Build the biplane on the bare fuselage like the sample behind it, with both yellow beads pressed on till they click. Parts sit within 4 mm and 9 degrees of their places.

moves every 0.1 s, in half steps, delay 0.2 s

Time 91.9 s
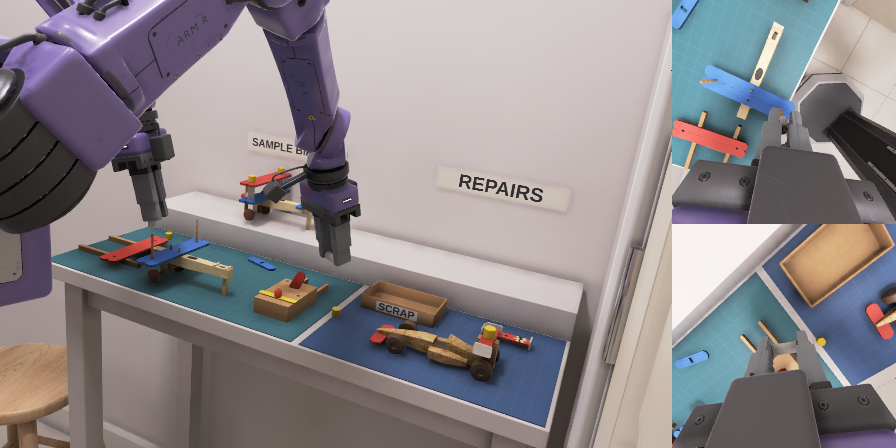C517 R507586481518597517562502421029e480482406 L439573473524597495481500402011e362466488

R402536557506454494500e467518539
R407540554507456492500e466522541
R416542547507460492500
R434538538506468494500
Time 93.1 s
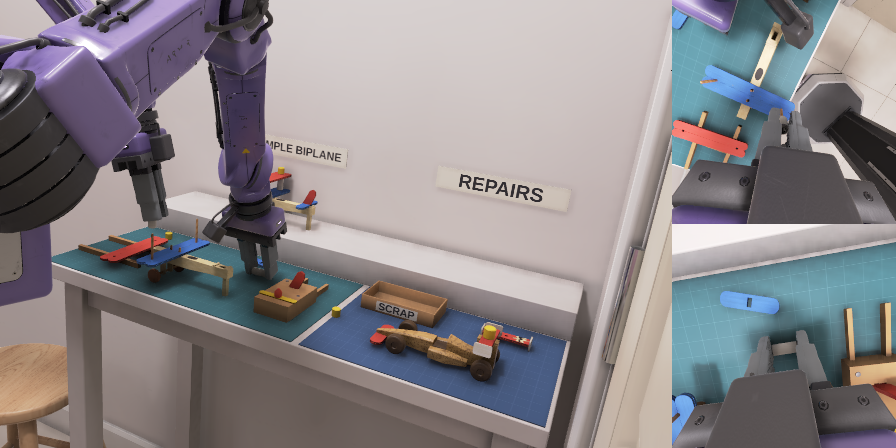C517 R479601497514594531591500459029e469491420 L439573473524597495481500402011e362466488

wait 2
L501506498
L501512498
L501516498
L501518498
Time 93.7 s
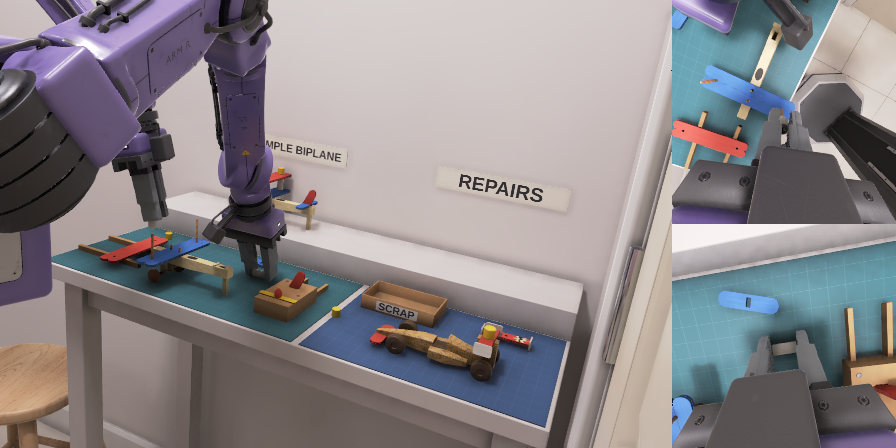C517 R479602497514594531591500459029e469491420 L439573473524597495481500402011e362466488

L500520500
L500522500e516506502
L499532502e525508502
L499542502e536510500
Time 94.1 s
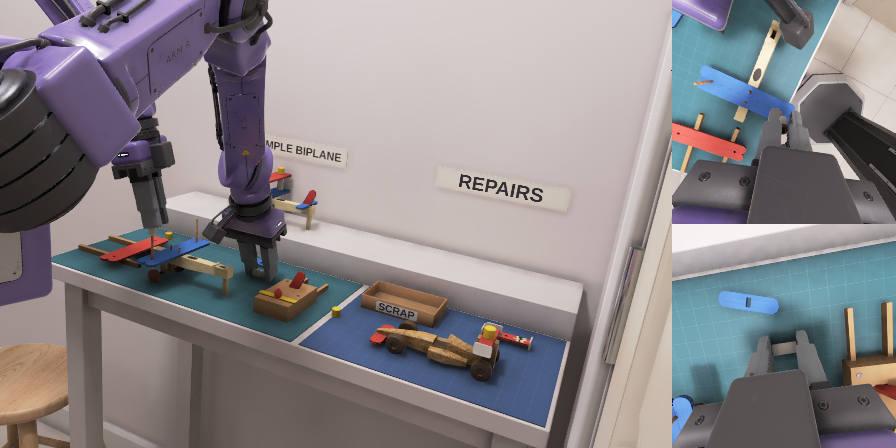C517 R479602497514594531591500459029e469491420 L439576473524597495481500402011e365466487

L499546502e541508498
L502542501e540508495
L500530500e527506495
Le514504496
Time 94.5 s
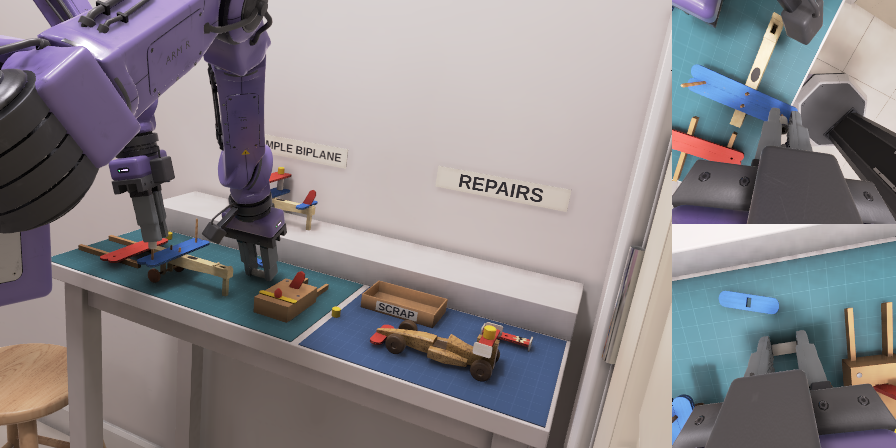C517 R479602497514594531591500458029e469491420 L439583474524597495481500402011e370468488

hold
hold
hold
hold
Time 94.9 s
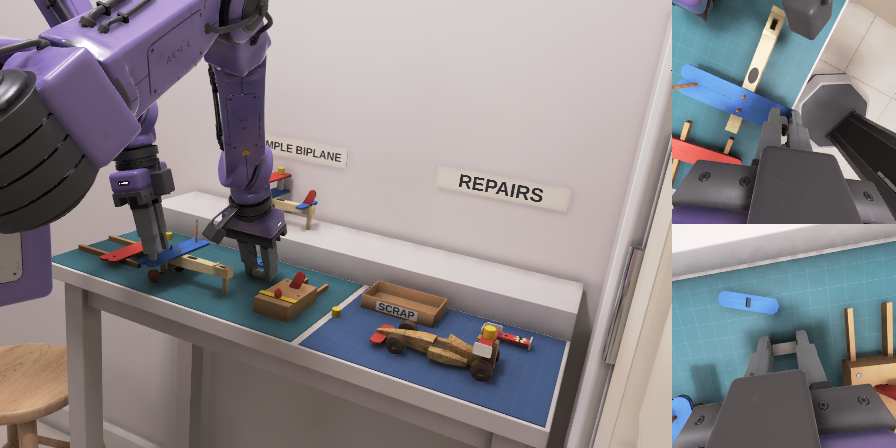C517 R479602497514594531591500459029e469491420 L439586474524597495481500402011e373468487

R500500500500500500512 L500500500502500501513
hold
hold
hold
R498490495 L498488499
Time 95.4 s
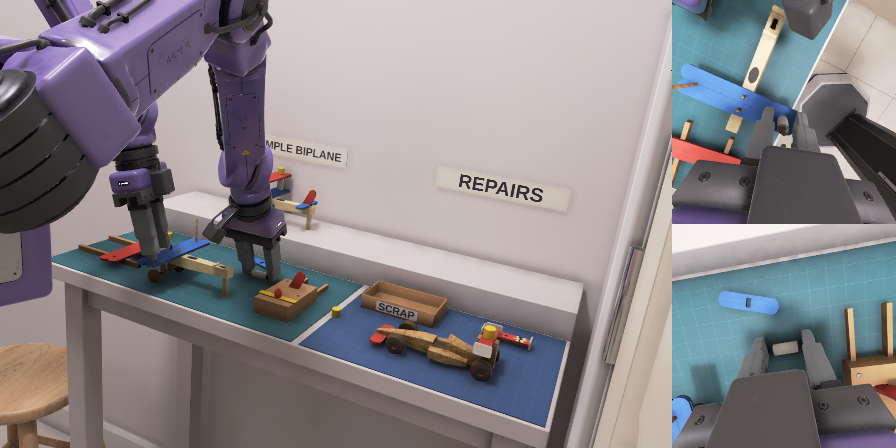C517 R479602497514594531591500458041e469491420 L439586474524597496481500402024e374468486

R495470490 L494470500
R493454485498498499500 L489452502499502497500
R493450485496494499500 L488440504498504495500
R494460492492484497500 L497442516495508490500
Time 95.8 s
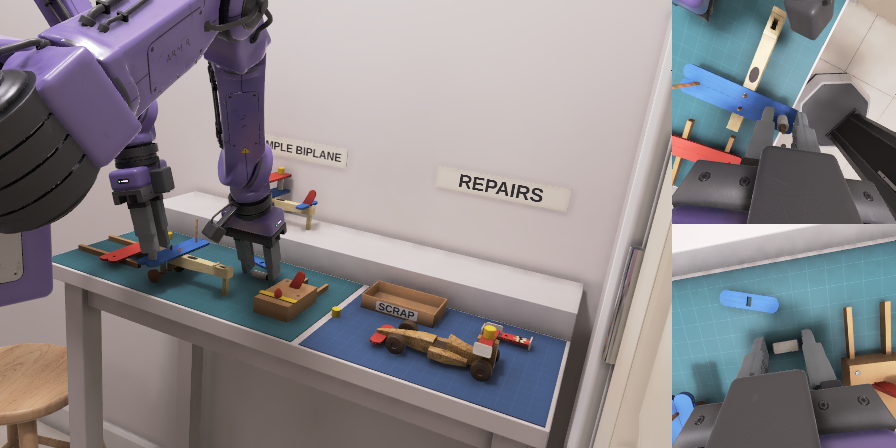C517 R478600497514594531591500459041e469490419 L439585474523597496481500402024e372468486

R499474502489474496500 L511448534491514482500
R504484512487466493500 L528464554488518474500
R505492517486460493500 L539482569487522470500e428582591
R504496518483458494500 L544496573489522466500e441596589
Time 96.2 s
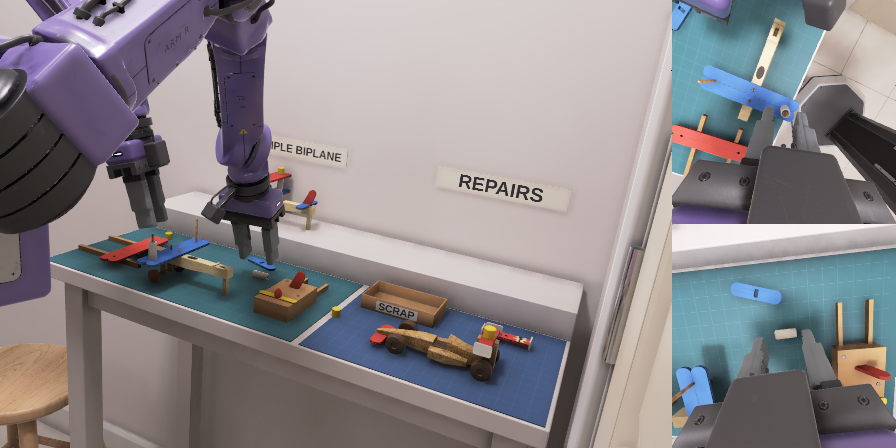C517 R477593495513595529594497466041e471486416 L438575476529595492477499403024e359468491

R506498519483458494500 L542506572490520467500e453600579
R508500520484458497500 L538510562493516472500e464588559
R508500520484458497500 L529512550495512477500
R508502520484458497500 L520508533497508484500
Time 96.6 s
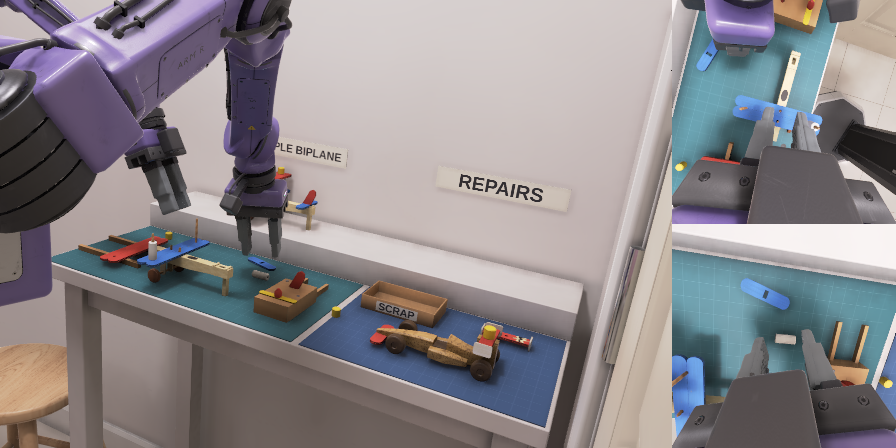C517 R478592498511597523599492489041e476491416 L445573487544588481464498407024e348483506

R506502519486456497500 L511504517
R505504521486456497500 L504502506
R506504519487456500500
R506506519487458500500
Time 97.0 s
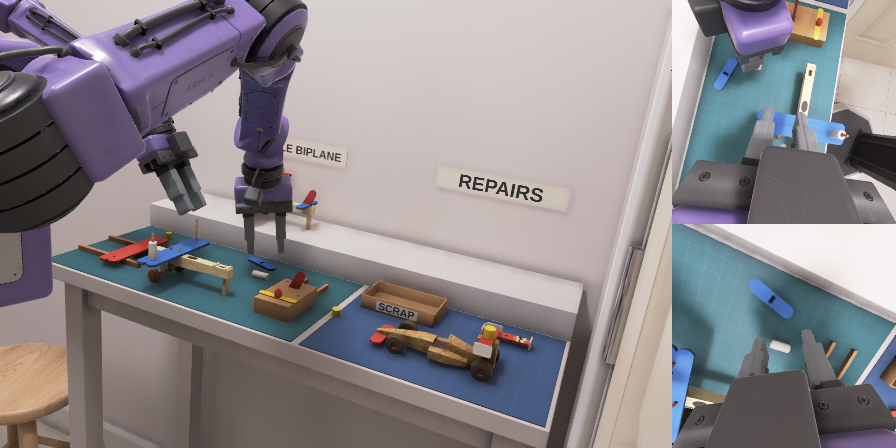C517 R479592501508598516598490515041e480498418 L449574494552582476458500409024e345493512

R506506519487458500500 L500500500
R506508519487456500500
R506508519487456502500
R505510517489458502500
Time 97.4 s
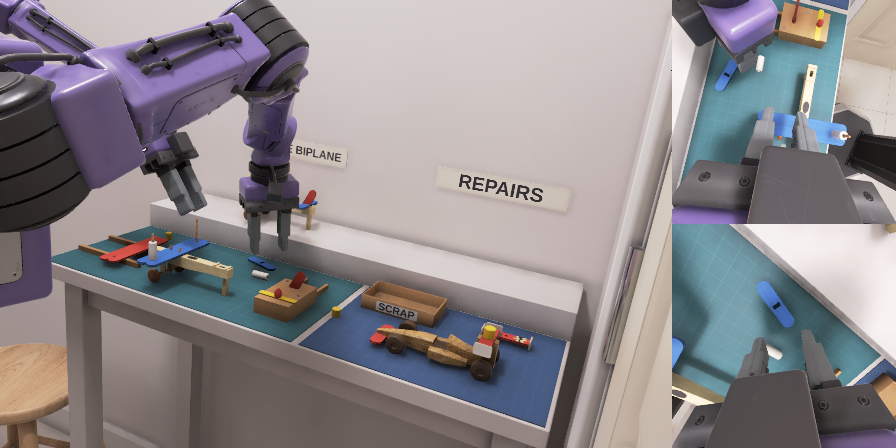C517 R480593505504599510591492541041e480506421 L449575494552582476458500409024e345493512

R504512514489460502500
R503514510490464503500
R502512507493472502500
R501508504495480502500
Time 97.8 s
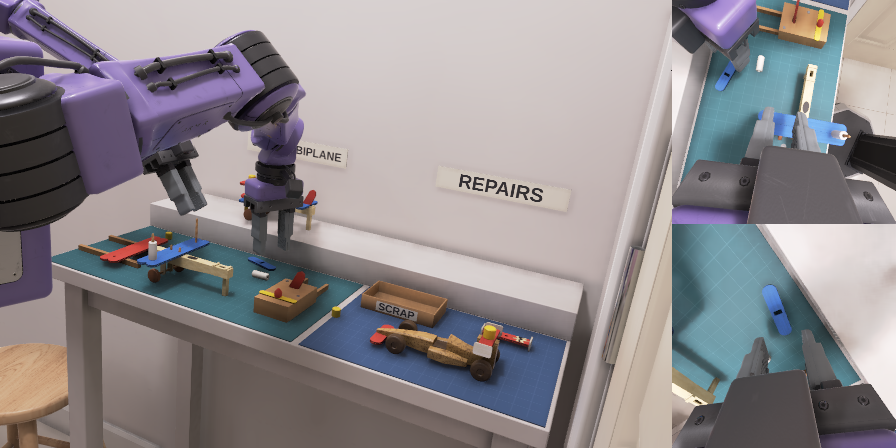C517 R481594508502600503578497563041e477515425 L449575495552582476458500409024e345493512

hold
R500502500500496500500
hold
hold
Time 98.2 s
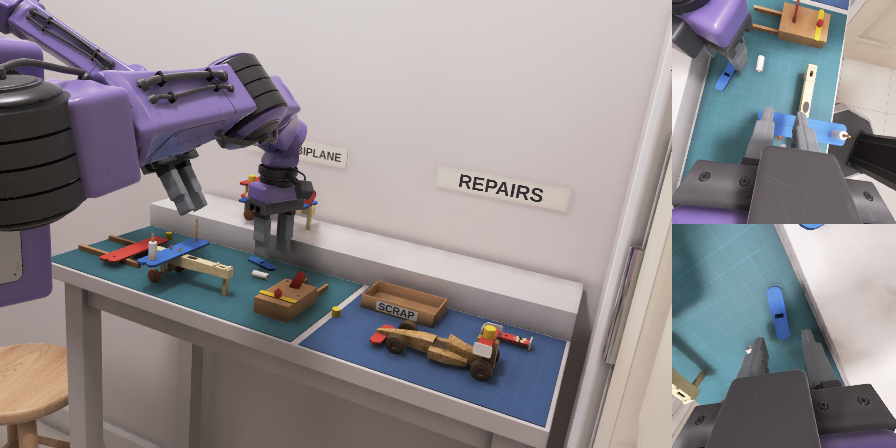C517 R482596509500600500568500573041e475520428 L449575495552582476458500409024e345493512

hold
R500518500
R500534500
R498542499
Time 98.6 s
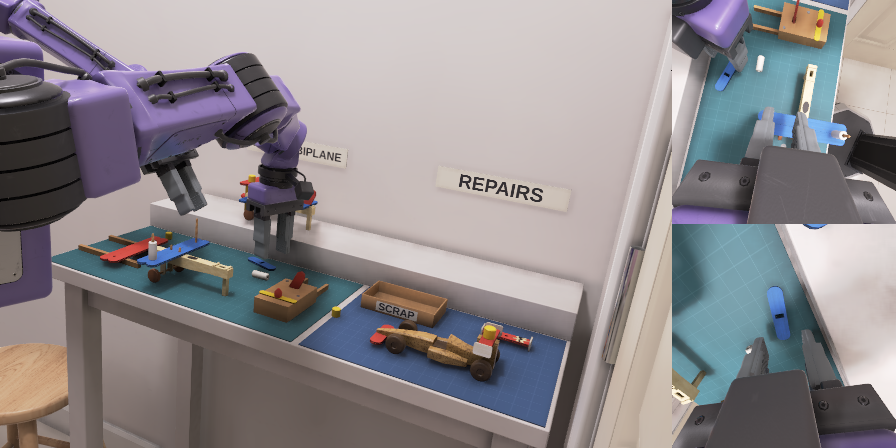C517 R482596508500600500568500573041e475520427 L449575494552582476458500409024e345493512

R500536500
R500522500
hold
hold
